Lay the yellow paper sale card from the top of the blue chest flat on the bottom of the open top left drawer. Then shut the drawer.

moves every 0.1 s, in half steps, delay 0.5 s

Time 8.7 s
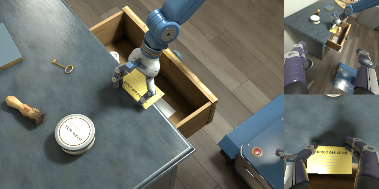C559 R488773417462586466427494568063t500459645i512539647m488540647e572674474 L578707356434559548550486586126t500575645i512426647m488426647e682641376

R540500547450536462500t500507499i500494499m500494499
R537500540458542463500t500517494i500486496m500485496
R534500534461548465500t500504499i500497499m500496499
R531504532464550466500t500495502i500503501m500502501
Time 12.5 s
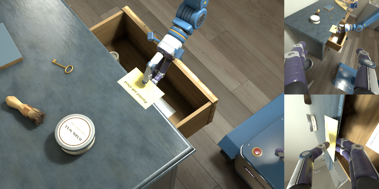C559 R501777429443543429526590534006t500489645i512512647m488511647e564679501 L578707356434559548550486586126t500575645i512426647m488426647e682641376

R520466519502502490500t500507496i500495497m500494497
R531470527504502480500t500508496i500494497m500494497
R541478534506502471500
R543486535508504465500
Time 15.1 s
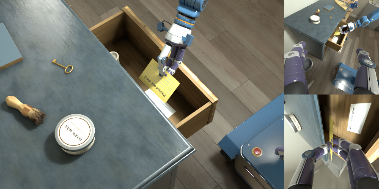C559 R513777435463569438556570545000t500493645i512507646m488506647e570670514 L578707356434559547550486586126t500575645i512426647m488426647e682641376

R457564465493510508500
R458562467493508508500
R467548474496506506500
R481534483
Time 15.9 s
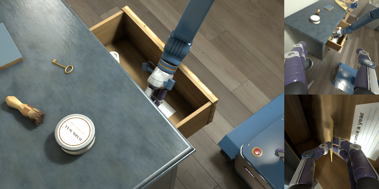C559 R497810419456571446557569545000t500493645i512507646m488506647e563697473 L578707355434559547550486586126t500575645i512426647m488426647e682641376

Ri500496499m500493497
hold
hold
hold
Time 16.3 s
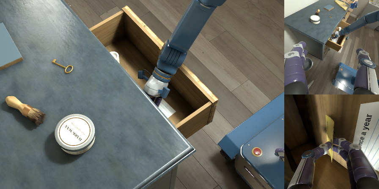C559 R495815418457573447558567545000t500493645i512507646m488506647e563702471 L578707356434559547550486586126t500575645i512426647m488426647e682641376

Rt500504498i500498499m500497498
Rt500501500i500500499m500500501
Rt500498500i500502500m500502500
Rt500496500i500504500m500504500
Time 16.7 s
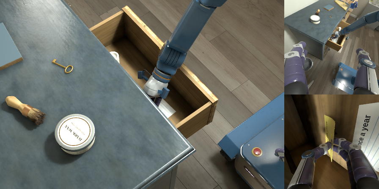C559 R495815419457573448559567545000t500493645i512507646m488506647e563702471 L578707356434559548550486586126t500575645i512426647m488426647e682641376

Rt500489500i500511500m500512499
Rt500484500i500514500m500515499
Rt500488500i500510500m500512500
hold
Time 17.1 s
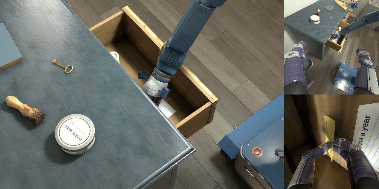C559 R495815419457573448559567545000t500493645i512508646m488507647e563702471 L578707356434559548550486586126t500575645i512426647m488426647e682641376

hold
hold
R519498507499498498500
R527498514501498497500
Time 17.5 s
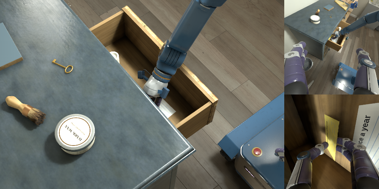C559 R495815419457573448559567545021t500480645i512519646m488518646e563702471 L578707356434559548550486586126t500575645i512426647m488426647e682641376

R534496519503500496500
R536496520504500494500
R534492519504498494500
R534486519505498496500
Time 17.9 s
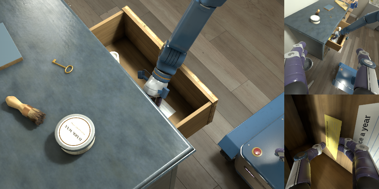C559 R495815419457573448559567545028t500477645i512521646m488522647e563702471 L578707356434559548550486586126t500575645i512426647m488426647e682641376

R532478520
R528472517
R524474513
R519486507500498500500
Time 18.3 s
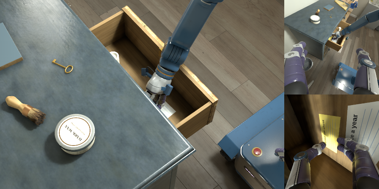C559 R499815422460576449562564546028t500477645i512521646m488522647e563700473 L578707356434559548550486586126t500575645i512426647m488426647e682641376

hold
hold
hold
hold
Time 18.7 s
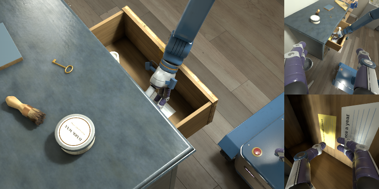C559 R503810425461577450563562547028t500477645i512521646m488522647e563692476 L578707356434559548550486586126t500575645i512426647m488426647e682641376

R523474516497500495500t500488500i500513500m500513500
R530448525496502487500t500476500i500525500m500524500
R534430534496502482500t500466500i500535500m500534500
R536424538498500481500t500462500i500539500m500538500
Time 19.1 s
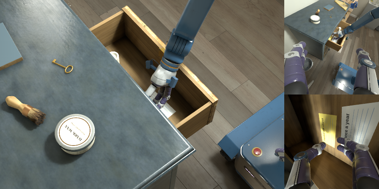C559 R503810425462578450562562548028t500477645i512521646m488522647e563692477 L578707356434559548550486586126t500575645i512426647m488426647e682641376

R533430537497498484500t500469500i500528500m500528500
R527436533498500486500t500480499m500517499
R516436528495502485500i500509499m500509499
R509432527493502486500t500482494
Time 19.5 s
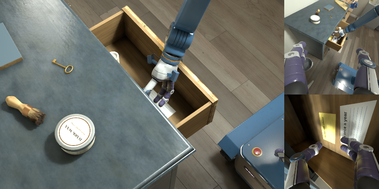C559 R506801428468579448569557545069t500456646i512542647m488542647e564684484 L578707356434559548550486586126t500575645i512426647m488426647e682641376

R504428536493502481500t500483493
R504424549493502477500t500488495i500501500
R516438570495502476500t500499500
R532462585498502477500t500504502
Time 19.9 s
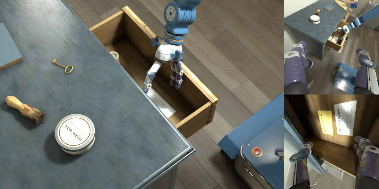C559 R511788434478581446575549544119t500436649i512571647m488571647e567674499 L578707356434559548550486586126t500575645i512426647m488426647e682641376

R543496584500502482500
R541526576
R529548551t500502501
R512558525500504500500
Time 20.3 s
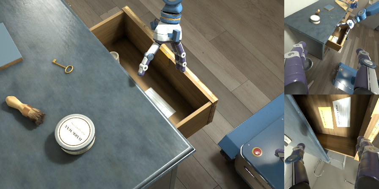C559 R513774442489580442582540541126t500419643i512574647m488574647e571671516 L578707355434559548550486586126t500575645i512426647m488426647e682641376

R497550508494506505500
R487534504489510510500
R480512505487514515500
R478494504486516518500
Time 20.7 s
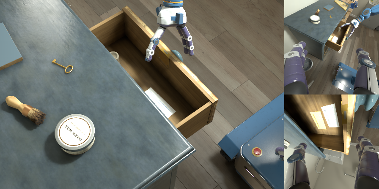C559 R519778454495580440585535539126t500424645i512574647m488574647e572678533 L578707356434559548550486586126t500575645i512426647m488426647e682641376

R479486501486514518500
R474484497487514519500
R469488491487516519500i500491504m500491504
R465488488488516521500i500487506m500487506
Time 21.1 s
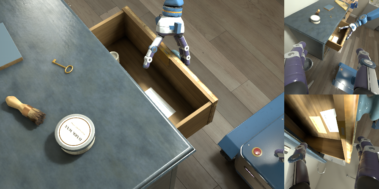C559 R516787452488576436585541533126t500425646i512574647m488574647e569682529 L578707355434559548550486586126t500575645i512426647m488426647e682641376

R459488480490516525500i500485506m500485506
R454486473492516529500i500483507m500483507
R444484463495516536500i500482507m500482507
R437482453498516541500i500482507m500482507
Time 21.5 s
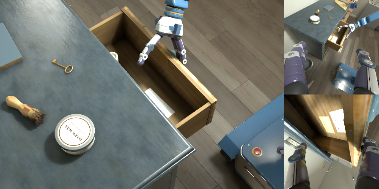C559 R511786450472567431581555519126t500425646i512584642m488584642e568684528 L579706357434559547550487586126t500575645i512426647m488426647e682641376

R435484447498516543500i500482507m500482507
R438486450499514538500i500481507m500482507
R443486454500512531500i500482506m500483506
R450486460501508526500m500485504
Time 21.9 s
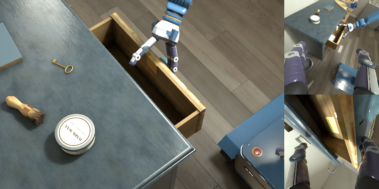C559 R502784444456558432572568511126t500425646i512580644m488580644e565683519 L579707356434559547550487586126t500575645i512426647m488426647e682641376

R459486466501504521500
R466486472500504518500
R470488479i500490503m500490503
R473488482498502510500m500491503
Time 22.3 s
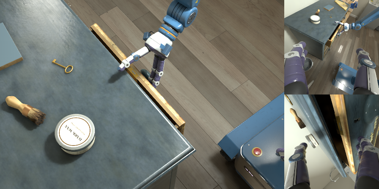C559 R491782434439547437556582507126t500425646i512573647m488573647e563683498 L578707355434559547550486586126t500575645i512426647m488426647e682641376

R475490485i500491503m500492503
R478490486i500492502m500492502
Rm500493502
R489490496i500492502m500493502
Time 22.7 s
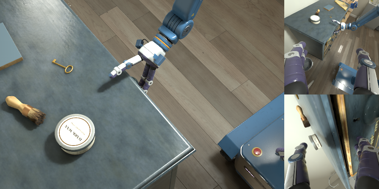C559 R484781428434543439549587508126t500425646i512571648m488570648e562686489 L578707356434559547550486586126t500575645i512426647m488426647e682641376

Ri500492502
Ri500492503m500493503
R496492500497500504500i500492503
R508490512498498501500i500492503m500493503
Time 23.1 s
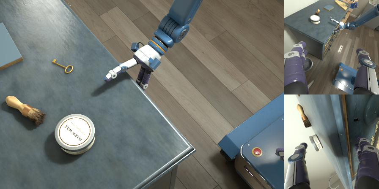C559 R482781426433543439548587508126t500425646i512572647m488572647e562687486 L579707356434559547550486586126t500575645i512426647m488426647e682641376

R527490525496496497500i500493503
R548484539498492492500i500496501m500496501
R560476551500488487500i500505498m500504498
R567464556499486480500i500507498m500507498
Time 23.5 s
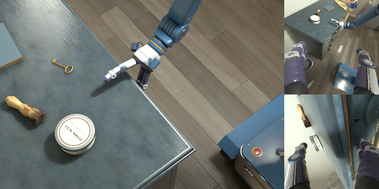C559 R482781426434543439549587508126t500425646i512573647m488573647e563687486 L578707356434559547550486586126t500575645i512426647m488426647e682641376

R567458556500486478500i500507498m500507498
R561456553502486477500
R552460548501488479500
R539470539501492484500i500501499
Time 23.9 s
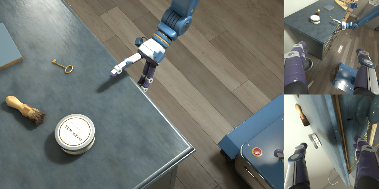C559 R490779432440547435553584511125t500425646i512567649m488567649e563681499 L578707355434559548550486586126t500575645i512426647m488426647e682641376

R527480529502496490500
R516488519502498495500
hold
hold
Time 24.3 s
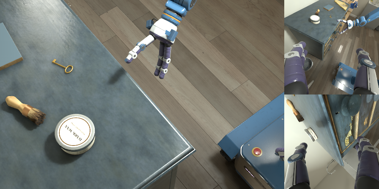C559 R501772440453555430563575517126t500425646i512573647m488573647e568677518 L578707356434559548550486586126t500575645i512426647m488426647e682641376

hold
hold
hold
hold
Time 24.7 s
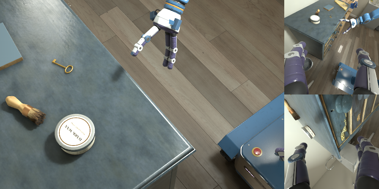C559 R505769444460558429568571520126t500425646i512574646m488574647e572679532 L578707356434559548550486586126t500575645i512426647m488426647e682641376

hold
hold
hold
hold
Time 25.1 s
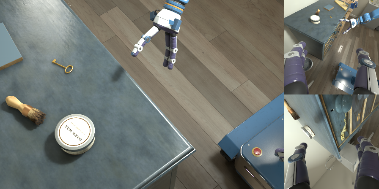C559 R505769444460558429568571520126t500425646i512574646m488574647e572679532 L578707356434559548550486586126t500575645i512426647m488426647e682641376

hold
hold
hold
hold
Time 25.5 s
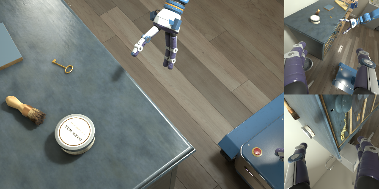C559 R505769444460558429568571520126t500425646i512574646m488574647e572679532 L578707356434559548550486586126t500575645i512426647m488426647e682641376

hold
hold
hold
hold
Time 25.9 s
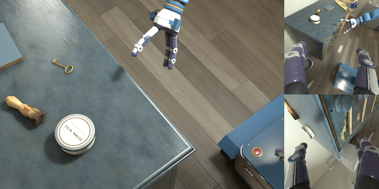C559 R505769444460558429568571520126t500425646i512574646m488574647e572679532 L578707356434559548550486586126t500575645i512426647m488426647e682641376

done
